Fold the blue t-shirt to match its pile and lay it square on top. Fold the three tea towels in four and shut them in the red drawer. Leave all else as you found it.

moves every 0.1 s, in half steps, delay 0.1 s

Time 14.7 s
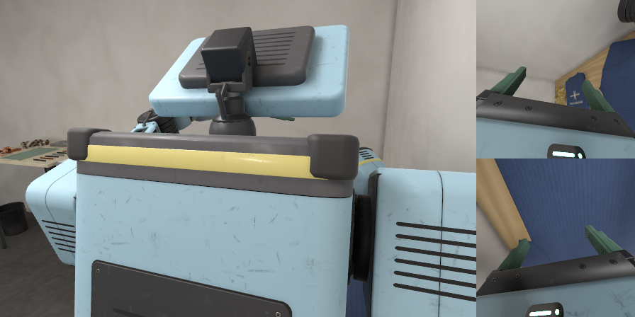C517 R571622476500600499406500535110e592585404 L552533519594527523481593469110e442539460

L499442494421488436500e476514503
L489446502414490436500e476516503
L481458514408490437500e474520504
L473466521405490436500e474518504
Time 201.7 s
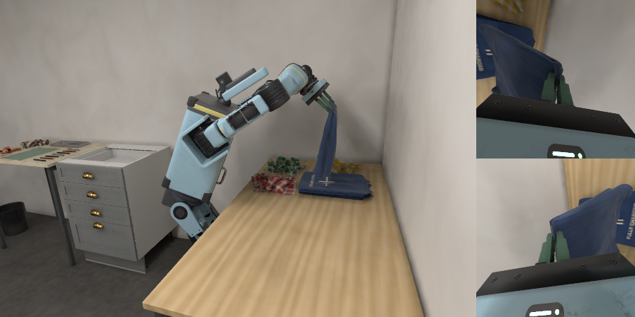C517 R604553591566571476433570524007e532527537 L620553639566572478568430476007e544537714

R555506487494498483500 L558506491494500483500
R555506487494500483500e508510505 L555506490494500483500e511514487
R554506488495500484500e508508509 L555508490494500483500
R554508488495500484500 L555508490494498483500
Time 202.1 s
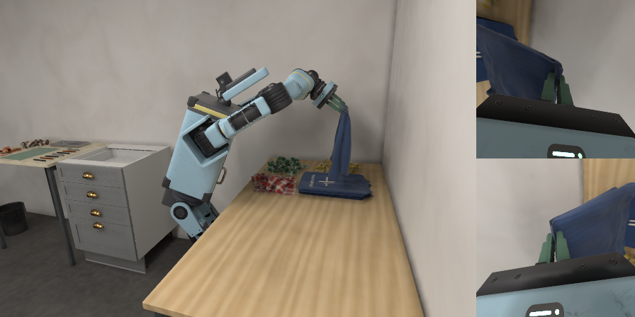C517 R618554588575561474443580520007e534530539 L635554636575561474557420480007e548541710

R554510488495500484500 L553510491493498485500
R554508488495500484500 L553508491495500484500
R555508490494500483500 L553508491494500483500
R555510490494500483500 L555512490494500483500
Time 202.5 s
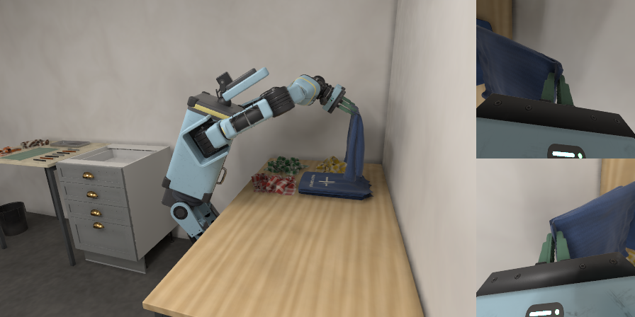C517 R631557586582550472452586516007e538535541 L647557634582550472548414484007e551546705

R555512490495500484500 L556512492495500484500
R555512490495500484500e512520516 L556512492495500484500
R553512491495500484500e513518520 L553514491495500484500
R549514491493500485500e513520520 L549516491495500484500
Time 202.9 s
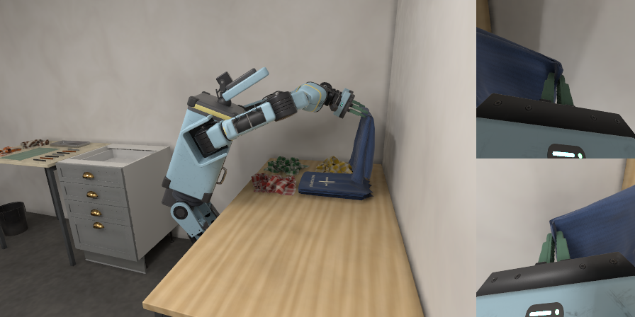C517 R641559584586541470461591514007e540539544 L658559632586541470539409487007e553551700

R541516491494500487500 L542516493496500486500
R535516493497500488500 L536518494495498489500
R528516492498500489500 L528514492496498490500
R521520492498500492500 L522518494498500492500
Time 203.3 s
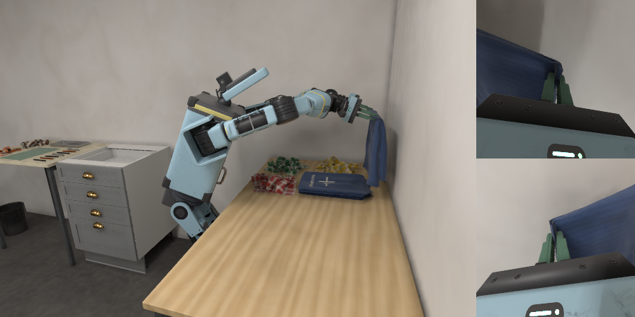C517 R651564582590531469470595510007e543545548 L667564629590532469530405490007e556557692

R516522492497500495500 L518520496498500492500
R516524495497500495500 L516524495499500494500
R512524497499500494500 L512524497500500496500
R508524498 L509524499498500497500
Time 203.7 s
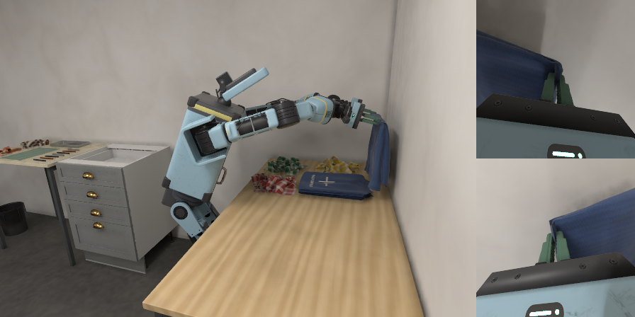C517 R654568581591528469473596509007e544548549 L670568628591528469526404491007e557560689

R503514498 L504516500
R501504497499500498500
hold
hold
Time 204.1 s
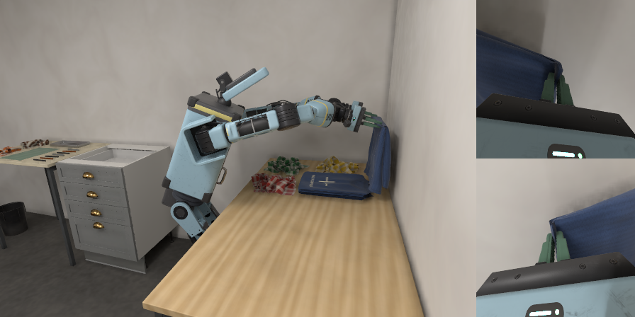C517 R655571580591527469475596508007e545550549 L671571628591527468525404492007e557562688

L500500500
R500504500 L500504500
R498510501 L498510501
R497516502 L497516502e499500510
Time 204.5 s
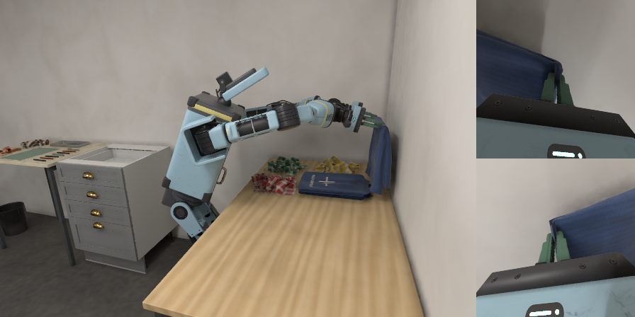C517 R655572580591527469475596509007e545551549 L671572628591527469525404492007e557563689

R494518501 L497518502502498499500e498500508
R492516502 L493516504e500506512
R490516504 L489516505500500500500e502508518
R481518507501500502500 L482516509e498510532
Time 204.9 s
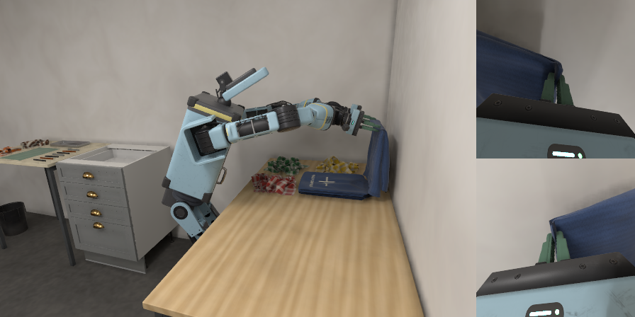C517 R653575581591527469475596509007e545551548 L670575629591527470525404491007e557563690

R467518511502500503500 L469518510499500503500
R457514514502500503500e493488481 L457516514501500506500
R453516515501500506500e493484485 L454516517503500505500
R454520514501502506500 L454518517503500505500
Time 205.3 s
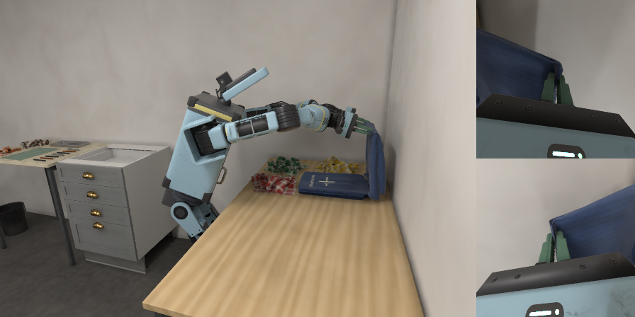C517 R644580584590530470471595510007e544550544 L661580632590530470529405490007e555565702

R459524513501502506500 L457522514501500506500
R462524514501500506500 L461524512501500506500
R461526512501500506500 L461526512501500506500
R461526512502500508500 L461526512502500508500
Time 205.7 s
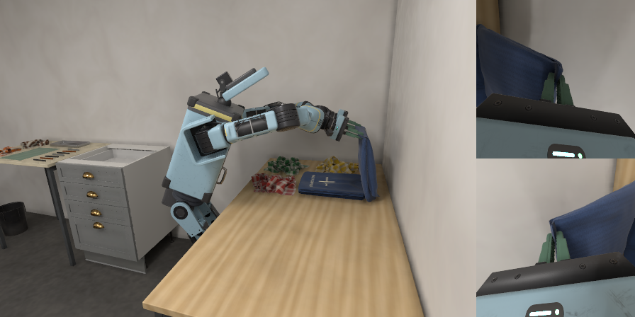C517 R635585587589535470467594511007e543550541 L652585635589535470533406489007e553567711

R460528515502500508500 L462528514502500508500
R460530515502500508500 L462530514502500508500
R460532515502500508500e499498498 L460532515502500508500
R461532512502500508500 L459532513502500508500
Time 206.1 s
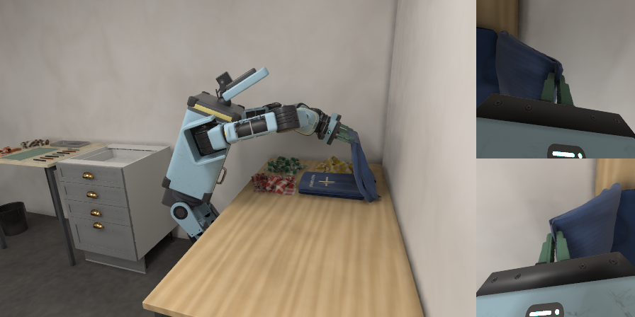C517 R627591590587540471462591513007e543551540 L644591638587540471538408487007e552568716

R459534513502502508500 L461534512502500508500
R469528510501502506500 L470528509501500506500
R487512506502500503500 L487512506502500503500
hold
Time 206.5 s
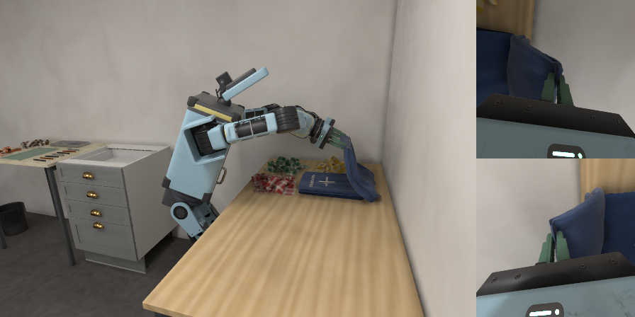C517 R620597593585545471458589515007e544551540 L636597640585545471543411486007e549570722

L500500500
hold
R500500500 L500500500
hold
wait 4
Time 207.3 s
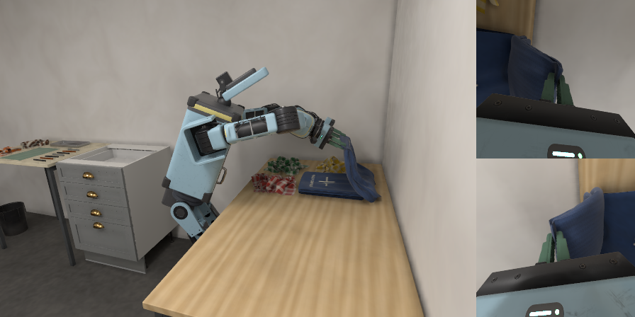C517 R620597592584545471457589515007e544552540 L636597640584545472543411485007e549570722

R481514507499500503500 L482514509501500502500e492496517
R463530516501500506500 L461528517501502506500
R454536521502500508500 L454534521502500508500
R456534520501500506500 L458536519502500508500
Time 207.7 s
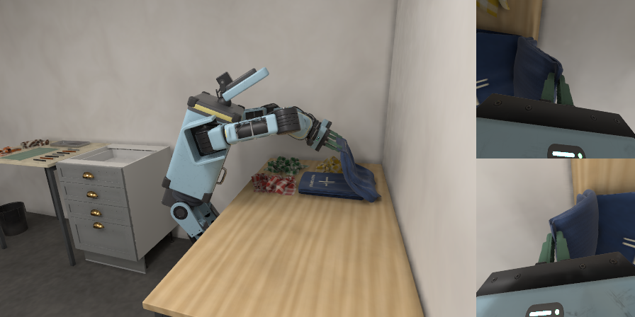C517 R613602595583549472454587516007e544553540 L630602643583549472546413484007e547570727

R458536516501500506500e504506510 L459538518501500506500
R460536515502500508500 L459536518502500508500
R459536518502500508500 L459536518502500508500
R458538516502502511500 L460538515502500508500
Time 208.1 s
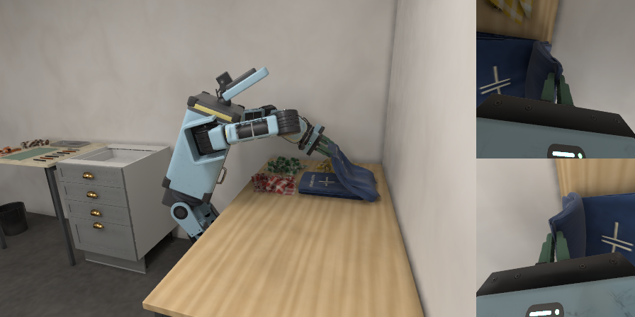C517 R604610599580553473450585517007e545556542 L620610647580553472550415482007e543573732

R462538514502502511500 L463538516502500508500
R462538514502500508500 L462538514504500510500
R462540514502500508500 L462538514504500510500
R462538514504500510500 L463538513504500510500
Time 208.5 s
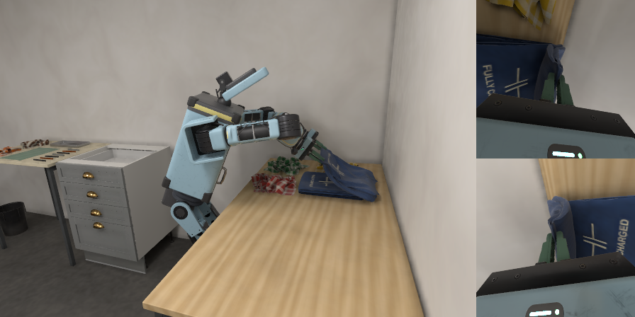C517 R595618602576559473444581519007e546561544 L612618650576559474556419480007e540576736

R463540513504500510500 L464540515504500510500
R465540512504500510500e504516510 L463540513502500508500
R465540512504500510500 L465540512504500510500e492504510
R466540514504500510500 L466540514503500512500
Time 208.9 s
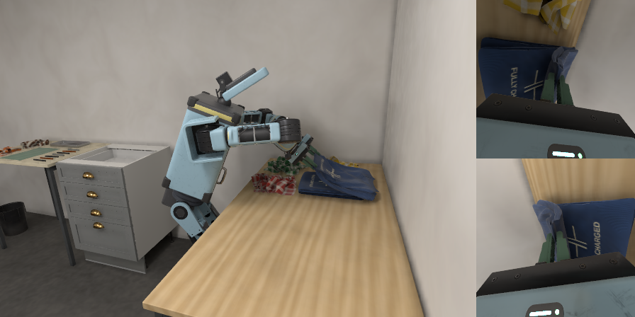C517 R588626605573564475439577521007e547564546 L605626653573564475560423479007e538578738

R467542511503500512500 L468540513502500511500
R469542510503500512500 L467544511505500511500
R470540512505500511500 L470540512505500511500
R470540509505500511500 L471540511505500511500
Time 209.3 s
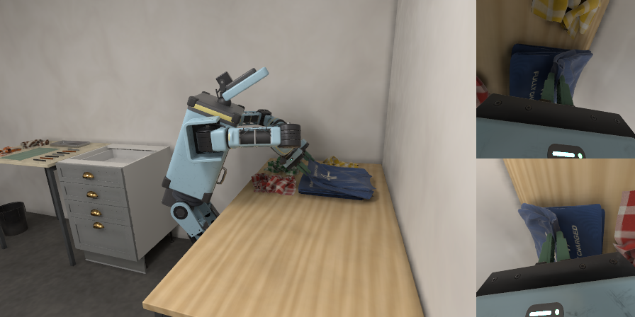C517 R580636608566571477433570523007e548571548 L597636656567571477567429477007e536580741

R470542509503500512500 L473542509506500513500
R475540508503500512500 L475540508504500514500
R485524507502500508500 L484524505
hold
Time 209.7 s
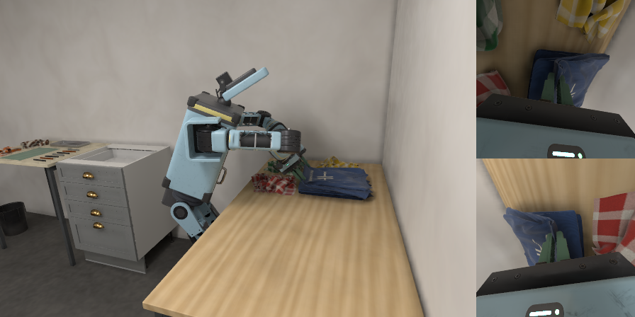C517 R575644609561576478428565524007e548576548 L592644658561576479572436475007e536582741

L498500501
hold
R499502498
R496504500 L496502500
R494506501 L493506500
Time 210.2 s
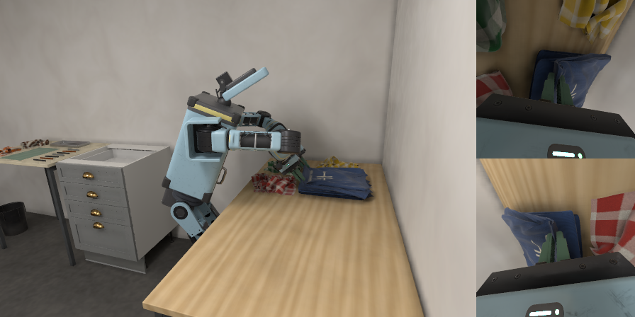C517 R575644610561577479427564525007e547576548 L592644658561576478572435475007e535582741

R492506502 L491508501
R491504501502500499500e501498502 L491506501501498502500
R496502500
R498500501
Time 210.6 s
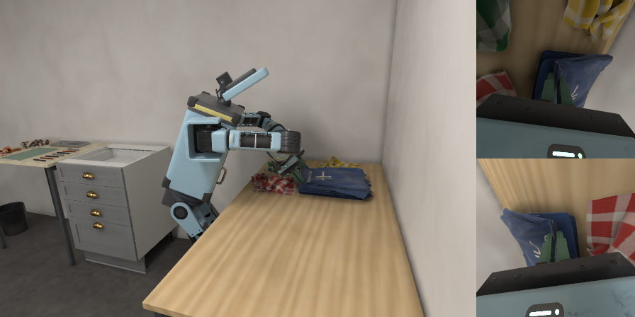C517 R573645610561576479428565525007e548577549 L590645658561577479573436475007e535583741

hold
hold
R500500500501500502518 L498502501500502500517
Le500492500
R500500500
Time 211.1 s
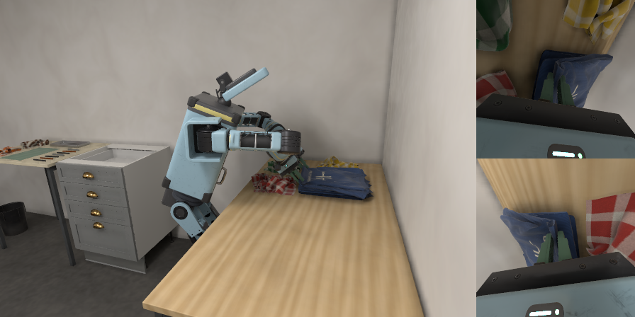C517 R573645610561577479428564525024e548576549 L590646658561577479572436475023e535583742

R498500501498500501500 L498498501
R492498502 L492498502
R487494506 L488494503
R481490507 L483490506
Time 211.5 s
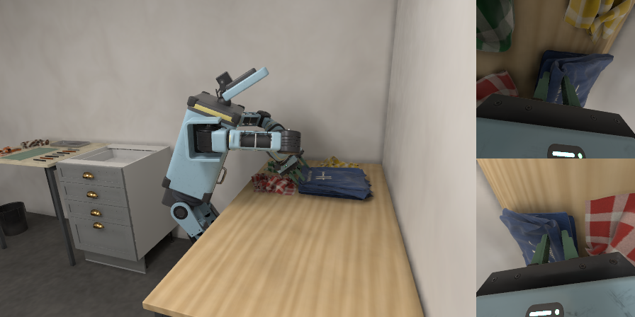C517 R573645610560577479427564525025e548576549 L589645658561577479572436475024e535582742

R478488506 L479488508
R476486507 L476486507
R476484507 L476482507
R481476507502500503500 L481476507502500503500
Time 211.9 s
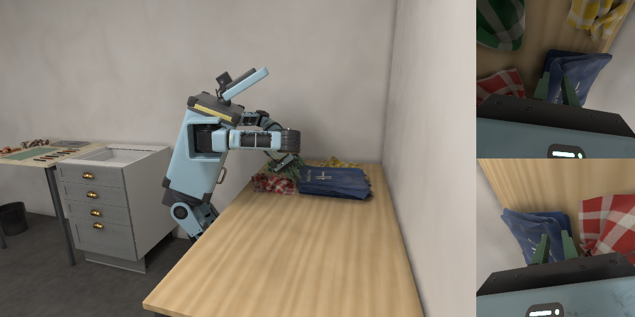C517 R567642612560577479427564525025e548576551 L584642660561577479572436475024e532581745

R483466506502500508500 L483468503502500508500
R484452500505502516500 L484454500505500516500
R486442499508500521500 L486442499508500521500
R489438497506500522500e496462474 L486436497506500522500
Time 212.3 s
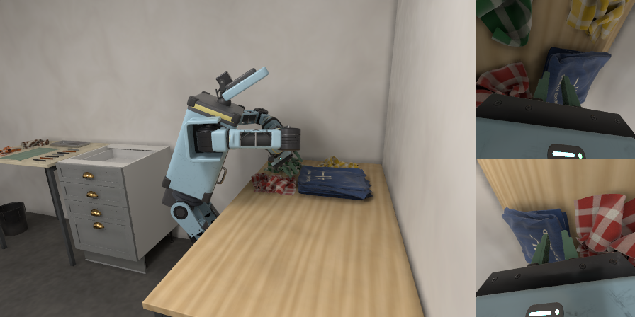C517 R563633613554582481422557527025e547571548 L580633661554582481577443473024e532574745

R493440497505500520500 L492438495505500520500
R502442496505500516500 L503442493506500517500e516454483
R511444491506500513500 L511444491506500513500
R520446487505500511500 L520446487505500511500
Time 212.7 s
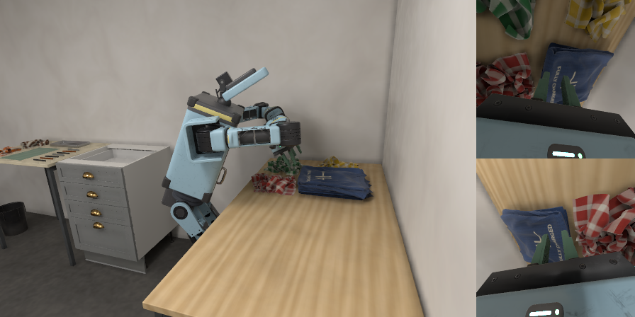C517 R563620612542590485415544529025e546564542 L579620660542589485584455470024e535565742

R530446484504500510500 L528446485504500510500
R538446482504500510500 L537446480504500510500
R546448479502500508500 L545446477502500508500
R554448474501500506500 L555446476501500506500
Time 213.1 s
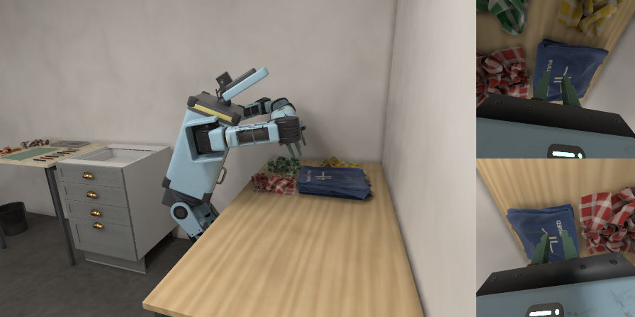C517 R569609609535593488412537530025e545560538 L585609657536593488587462469024e539560737

R555450476500500504500 L555452476501500506500
R536470485 L535470484
hold
hold
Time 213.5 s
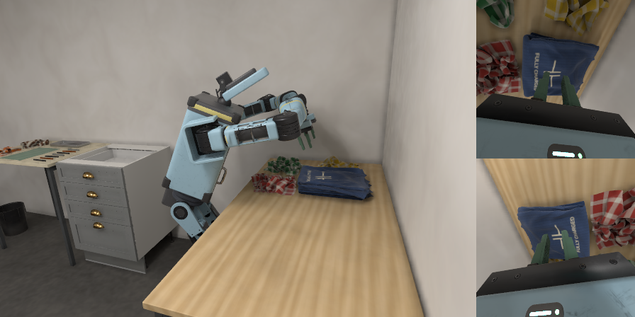C517 R579600604532594489411534530025e543557536 L595600652532594489589466469024e545556728

hold
R518508487507516500491 L523508503495484503491e503496493
R535516474513530499500 L545518501490470506500
R541522471515534498491e495516477 L552520501488466507492
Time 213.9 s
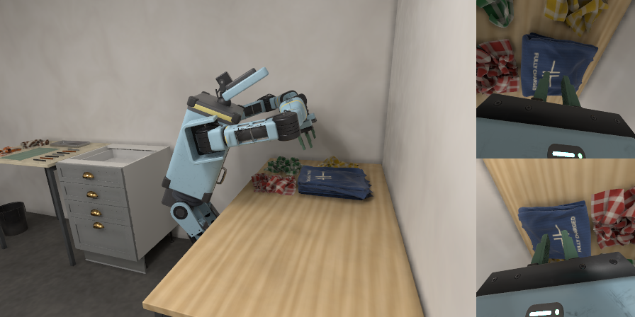C517 R582601602531594489414533539015e543558534 L598601652531594489592467477015e546556726

R540520473515534498493e495512480 L549520500487466506500
R538518474514534496497 L547518504486466504500
R535518474513532494500 L546520502486468504500
R535522474513530494500 L546522502486470504500
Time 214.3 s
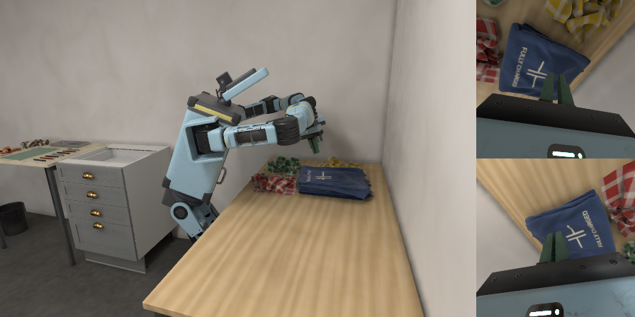C517 R590605596531595492428529563005e542562530 L609605652530595487595470505009e548560722

R535520474515530493500 L546520502486470504500
R534522475513530494500 L543520502485470502503
R533520477512530493500 L542520503487470501503
R533520477512530493500 L542520503487470501495
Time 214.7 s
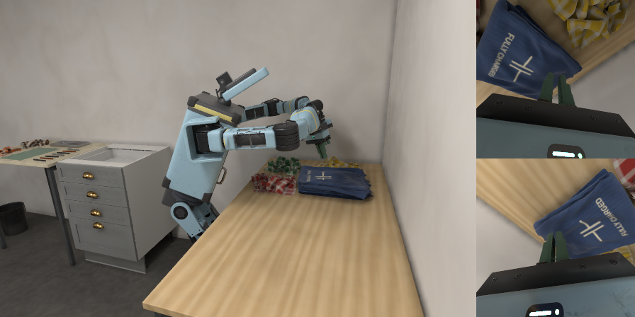C517 R597609591533594494443525579005e542565528 L618609653530594484593475527012e550563719

R532522476512528493500 L540522504487472501500
R530522477511526491500 L539522502487472498500
R528522481509526492500 L537520503487472498500
R528522481509528492500 L535520504487474498500e506510487
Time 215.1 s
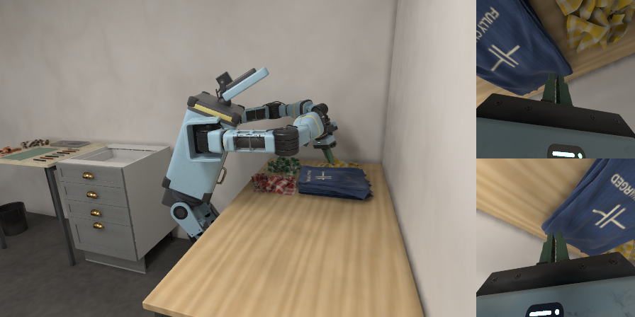C517 R604614586537593494464520591005e541570525 L627614653533593482584479549004e552567715

R527522479511528491500 L537522503487474498500e505510485
R529522478510528489500 L537522503486472497500e504514488
R529522478510528489500e497510495 L538522505485470498500
R527522479510528489500 L537522508485470498500
